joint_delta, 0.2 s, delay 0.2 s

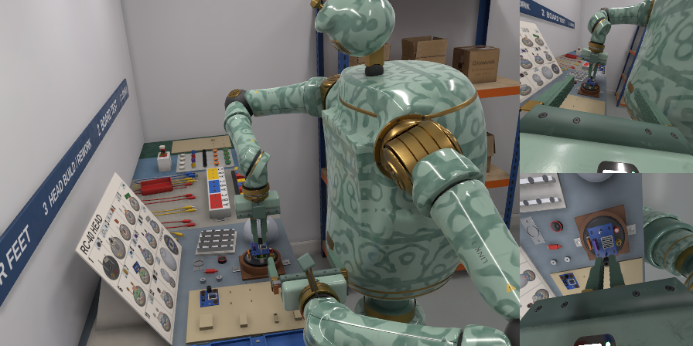R joints 89 40 -111 133 -138 91 -21, 300 -147 106, 0 -1 -100, -100 -2 0, 11. L joints -21 60 -10 129 158 -60 93, 243 144 208, 2 -100 -1, -100 -2 0, 110. Torso joints 376. Base. Camera 380 923 718, -8 -92 -37, -99 11 -7

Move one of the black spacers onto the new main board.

R484497490489483489504497 B500500500
